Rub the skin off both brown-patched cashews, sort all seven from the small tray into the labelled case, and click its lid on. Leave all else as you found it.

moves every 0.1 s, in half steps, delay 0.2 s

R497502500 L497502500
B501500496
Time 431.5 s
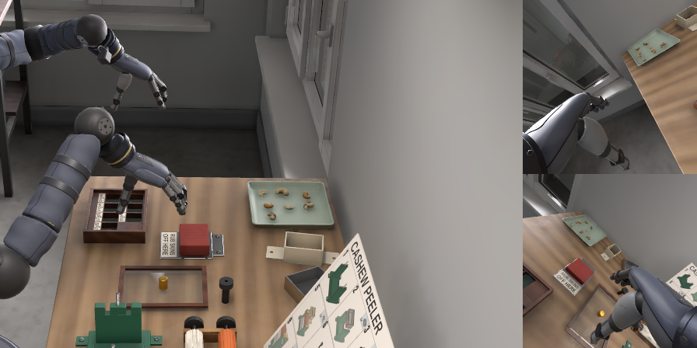C530 R463737615500600500597500525096t515488623i521606624m504606625r487607622l472604602e404732549 L444738729500600500403500475096t515512623i521394624m504394625r487393622l472396602e369722780

B506500485
B512500470
R510504498 L511504499 B520499455
L514508496 B527499442
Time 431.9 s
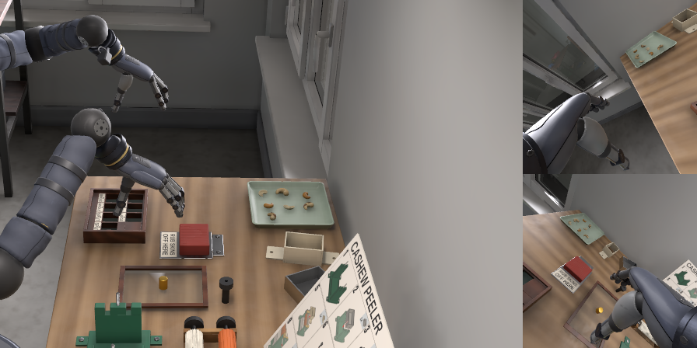C530 R462737611501600500597500522096t515488623i521606624m504606625r487607622l472604602e404732548 L445737726501600500403501478096t515512623i521394624m504394625r487393622l472396602e373722779

R507506495 B531498433
L500498497 B533498428
B533498427
B532498431
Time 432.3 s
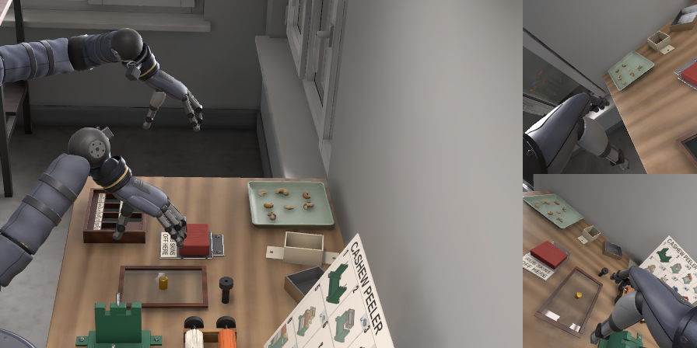C530 R465738587499600500600501504096t515488623i521606624m504606625r487607622l472604602e396733538 L469739703500600500400500495096t515512623i521394624m504394625r487393622l472396602e403722769

R500500500 B530498435
B526499444
R497498500 B520499456
B514499470
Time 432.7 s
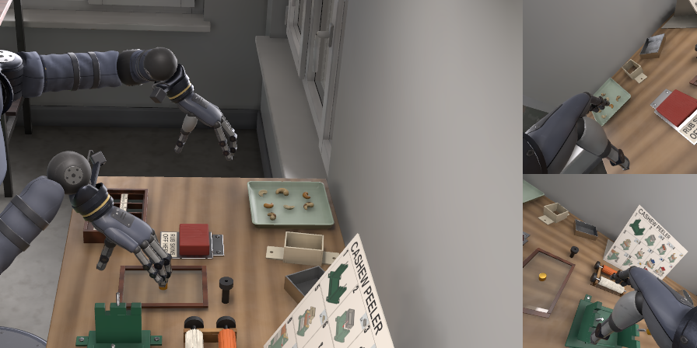C530 R460738560500600500599500484096t515488623i521606624m504606625r487607622l472604602e383733525 L489739673500600500401500516096t515512623i521394624m504394625r487393622l472396602e438722750

R499496504 L496498505 B507500485
R500498506 L498498506
R500498506
hold
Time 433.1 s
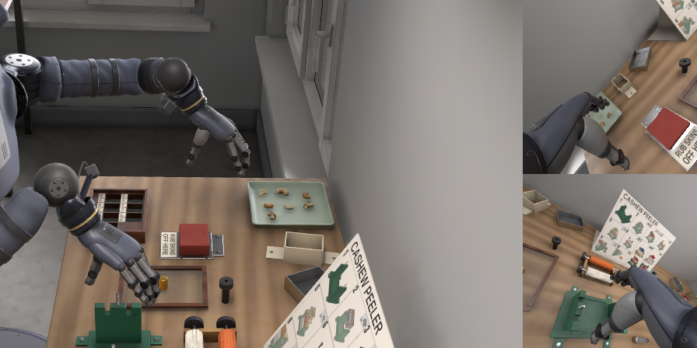C530 R458738550500600500597500477096t515488623i521606624m504606625r487607622l472604602e376733521 L494739661500600501403500523096t515512623i521394624m504394625r487393622l472396602e453722739

hold
hold
hold
L499500502
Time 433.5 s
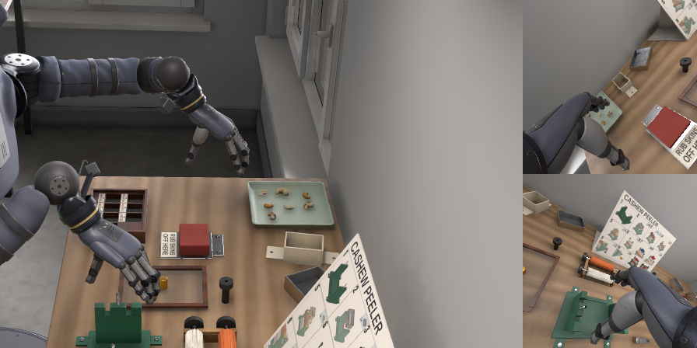C530 R458738551500600500597500477096t515488623i521606624m504606625r487607622l472604602e377733521 L494738662500600500403500523096t515512623i521394624m504394625r487393622l472396602e453722740

hold
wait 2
Lm500503500
Li498500500m500520498r500513502l500503502
Li496500500m500547483r500540494l502524507
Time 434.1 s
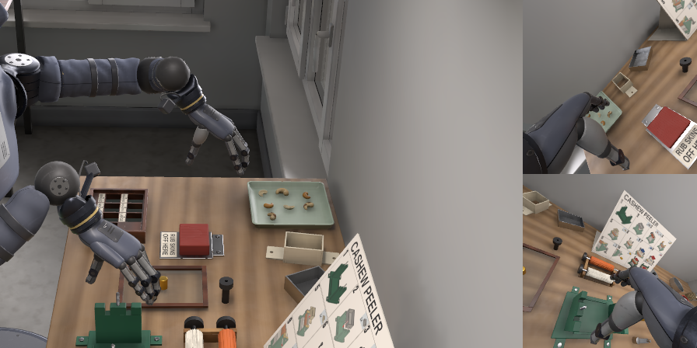C530 R458738551500600500597500477096t515488623i521606624m504606625r487607622l472604602e377733521 L494738662500600500403500523096t515512623i521394624m504394625r487393622l472396602e453722740

Li495500500m502555459r502560468l506556494
Lm502537455r503549450l507560465
Li498500500m502513469r503522455l504535454
Ll501507469
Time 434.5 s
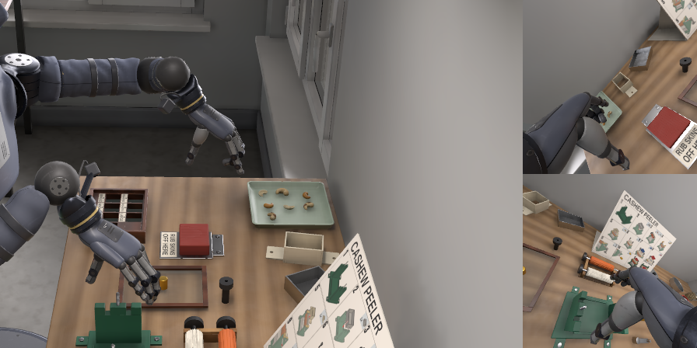C530 R458738551500600500597500477096t515488623i521606624m504606625r487607622l472604602e377733521 L494738662500600500403500523078t515512623i517394624m504443606r487438612l474427609e453722740

Ll500498489
Lt500499500i500502500r500500497l501499495
R494494489 L512506505500504500500t500490501i500510501
R485484474 L526512512500508500500t500486501i500513501
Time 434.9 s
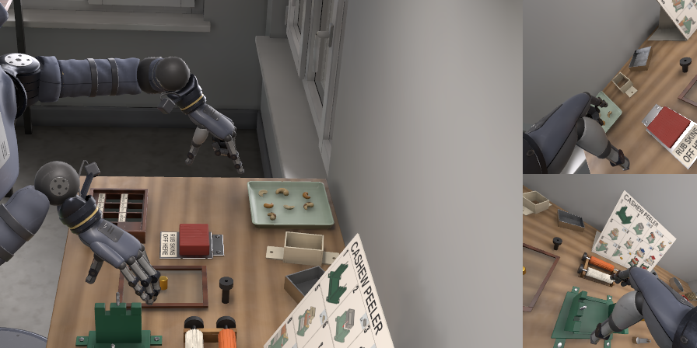C530 R458738551500600500597500477096t515488623i521606624m504606625r487607622l472604602e377733521 L494738662500600500403500523072t515512623i515395624m506456575r490460568l478461563e453722740

R475474455 L544522522500512500500t500486499i500515494l500500499
R467464440 L559530527500516500500t500488493i500514487
R461460432 L572538533500520500500t500487485i500512484
R461460432 L579542534500524500500t500490485i501510489
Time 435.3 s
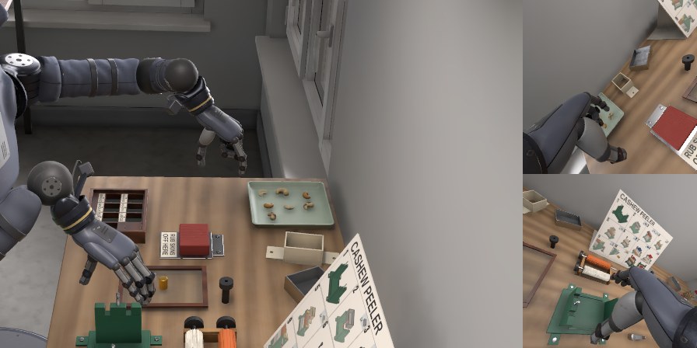C530 R455735546500600500597500477096t515488623i521606624m504606625r487607622l472604602e373731520 L499741664500600500404500528050t515498624i515410624m506456575r490460566l479461560e451724742

R469468444 L584542538498524499500t501490489i501510495
R479478460 L584544538498524499500t501489495i501509499
R487488478 L584544538498524499500t501493498i501505500
L585544536500524500500t500498500i500503500
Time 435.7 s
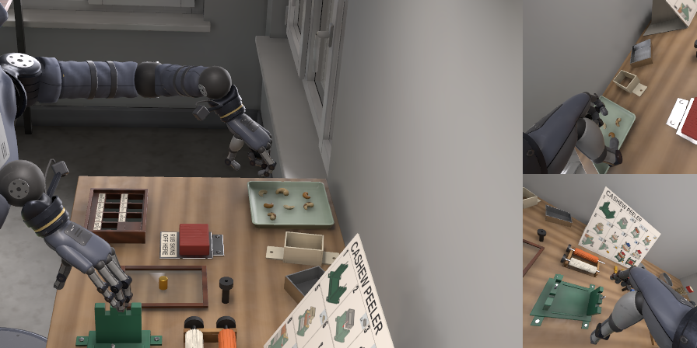C530 R447727532500600500597500477096t515488623i521606624m504606625r487607622l472604602e363726517 L516749671499600500410499544027t516483608i516426608m506456575r490460566l479461560e450728744

L583542535500524497500i500501500
L583542535500522497500t500500501
L575540533501518498500t500501500i500501500
L563532525500512500500t501497499i501504499m500500498r500499499l500500499
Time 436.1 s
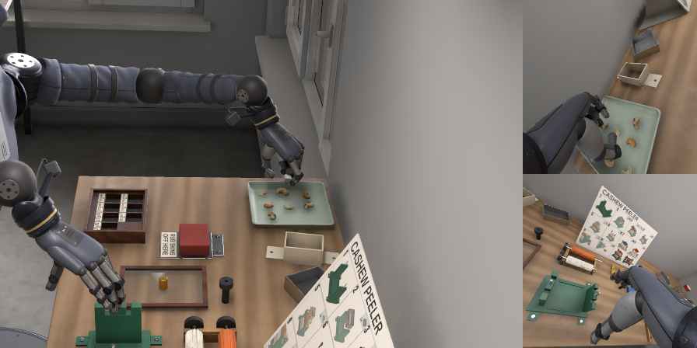C530 R446725529500600500597500477096t515488623i521606624m504606625r487607622l472604602e361725516 L533759680499600500419499559018t516477606i517432608m506456575r490460566l479461560e452730739

L545524518498506499500t500499499i500501500m500500499r500499500
L529516512500502497500t501498500i500499500l501500500
R500498500 L515508507t500499500m500500501r500500501l500500501
hold
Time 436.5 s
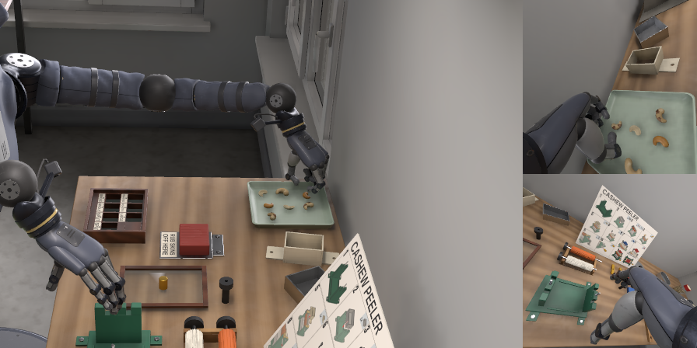C530 R446725529500600500597500477096t515488623i521606624m504606625r487607622l472604602e361725516 L547766685499600500425500566015t517475606i518434607m506456573r490460565l479461559e456728727

R500500500
hold
L500500500
hold
hold
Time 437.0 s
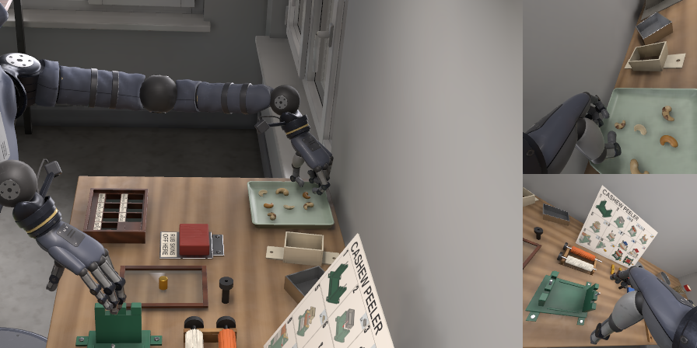C530 R446725529500600500597500477096t515488623i521606624m504606625r487607622l472604602e362725516 L549767686500600500425500567015t517474606i517432607m506456574r490460566l478461560e457728724

L502520494
L505542488500498500500
L503548490
L502538494
L501530498
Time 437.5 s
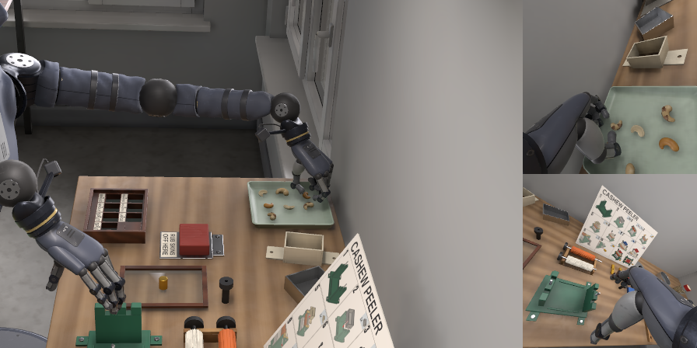C530 R446725529500600500597500477096t515488623i521606624m504606625r487607622l472604602e361725516 L550773685500600500425500566015t517474606i517432607m506456574r490460566l478461560e457729722

L500526500
L500516500
hold
hold
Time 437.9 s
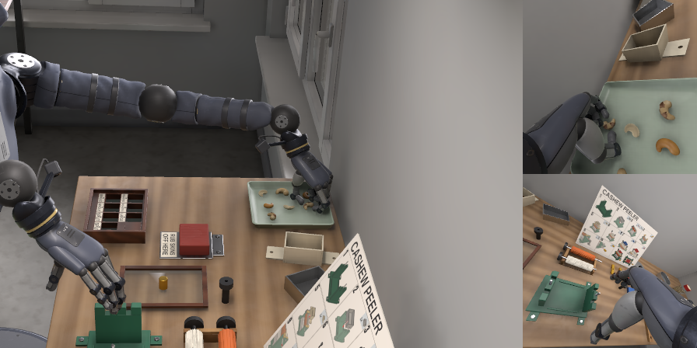C530 R446725529500600500597500477096t515488623i521606624m504606625r487607622l472604602e361725516 L550779684500600500425500566015t517474606i517433607m506456574r490460566l478461560e457732720

Lt500500501i499499501
hold
Lt500495500i500504501
L499500502
L499498502i501504500
Lt501498500i501505500
hold
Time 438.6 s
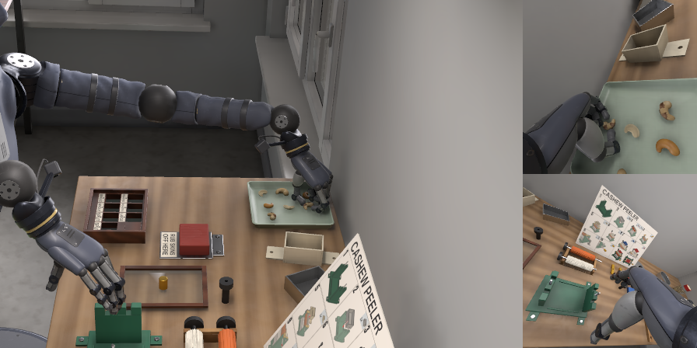C530 R446725529500600500597500477096t515488623i521606624m504606625r487607622l472604602e361725516 L550779685500600500425500566009t517470606i518436608m506456574r490460566l478461560e457732721

Lt500498500i500505500
Lt500497500i500505500
Lt500497500i500505500
Lt500499500i500501500
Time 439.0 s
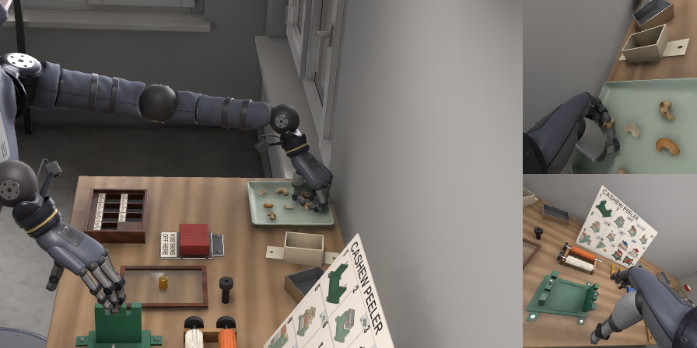C530 R446725529500600500597500477096t515488623i521606624m504606625r487607622l472604602e361725516 L550779685500600500425500566004t518468606i518441608m506456574r490460566l478461560e457732721

L500500500t500499499i500501499m500500499r500500499l500500499
Lt501497497i501504497m500500497r500500497l501500497
Lt500495497i501505497
Lt500496498m500500497r500500497l501499497
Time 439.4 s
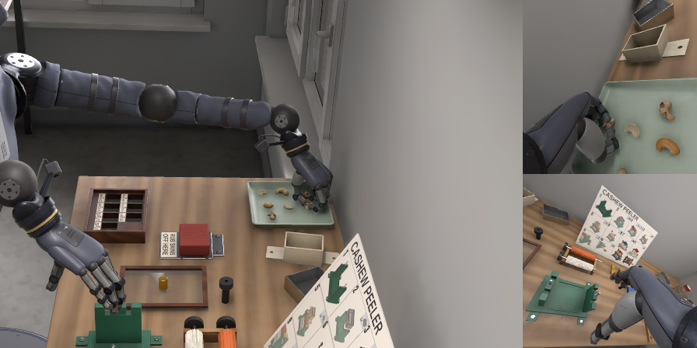C530 R446725529500600500597500477096t515488623i521606624m504606625r487607622l472604602e361725516 L550779685500600500425500566002t518467606i518442608m506456574r490460566l478461559e457732721

Lt500495499i501506498m500500497r500500497l501500497
Lm500500497l500500498
Li501506497m500500497r500500497l500500498
Lt500494498i501507497m500500497l500500498
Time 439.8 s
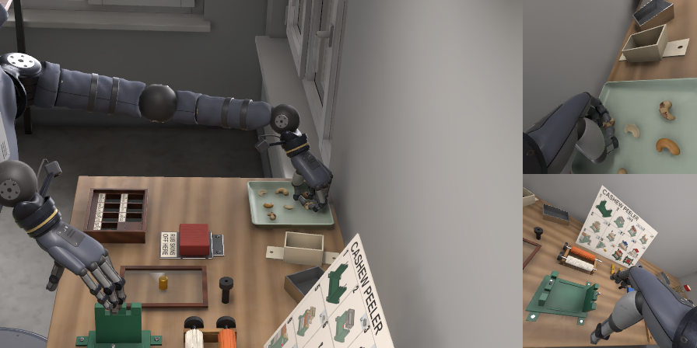C530 R446725529500600500597500477096t515488623i521606624m504606625r487607622l472604602e362725516 L550779685500600500425500566001t518466606i519444608m507456569r491460561l479460555e457732721

Lm500500497r499500497l500499498
hold
Lt501494497m500500497r500499498l500499498
hold
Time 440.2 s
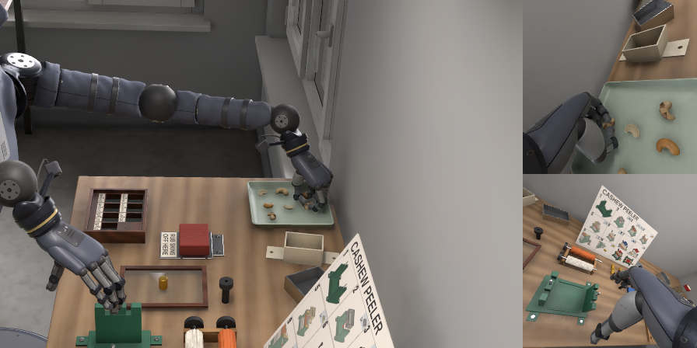C530 R446725529500600500597500477096t515488623i521606624m504606625r487607622l472604602e361725516 L550779685500600500425500566000t517466606i519444608m507456566r490460558l479460553e457732721

hold
Lm500499499r499499499l500499499
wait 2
Lr500498499
hold
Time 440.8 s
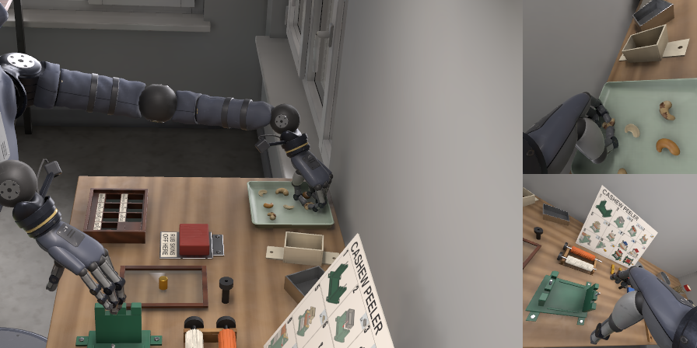C530 R446725529500600500597500477096t515488623i521606624m504606625r487607622l472604602e361725516 L550779685500600500425500566001t517465606i519444608m507455562r490458556l478458551e457732721

L500490500
L497468497
L486444485500508503500
L463432460501520508500e502468507
L441438436501530511500
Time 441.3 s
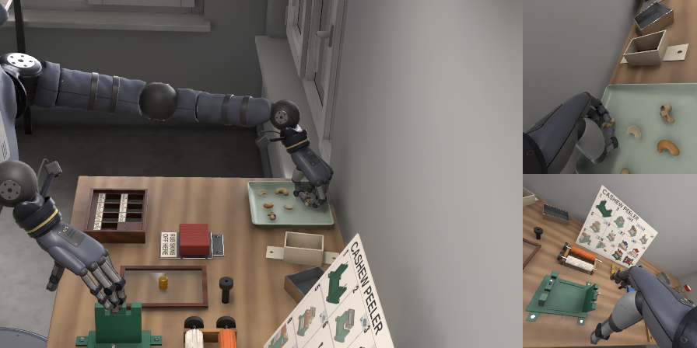C530 R446725529500600500597500477096t515488623i521606624m504606625r487607622l472604602e361725516 L549774684500600500425500566001t517465606i519444608m507455562r490457556l478458551e457731721

L425464422503538515500
L417486413503544518500
L415498409504548517500
L414500407504548517500
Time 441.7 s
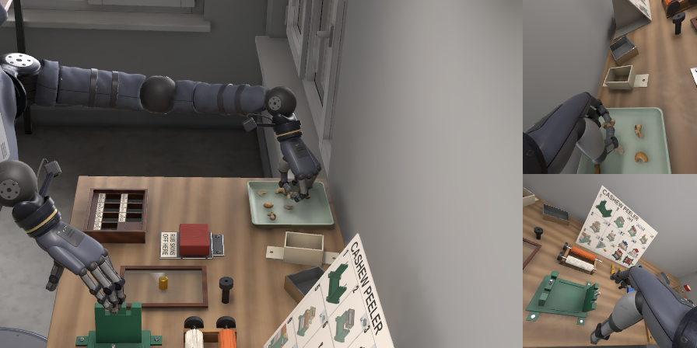C530 R446725529500600500597500477096t515488623i521606624m504606625r487607622l472604602e361725516 L536764670491600503443493582001t517465606i519444608m507455562r490457556l478458551e457727722

L414500410507548516500
L414500410510548516500
L415500409511546515500
L415504409510544513500e496492428
